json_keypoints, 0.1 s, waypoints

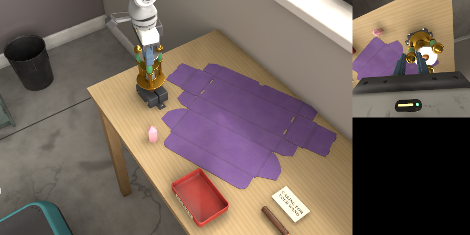R 680 -31 208, 1 0 -100, 27 96 0, 23. Camera 292 -730 926, 36 51 -78, 82 -58 -1
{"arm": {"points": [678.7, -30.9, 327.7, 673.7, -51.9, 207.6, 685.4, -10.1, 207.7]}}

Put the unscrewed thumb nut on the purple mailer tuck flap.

{"arm": {"points": [679.0, -30.8, 327.1, 674.8, -48.9, 207.1, 685.0, -12.9, 207.1]}}
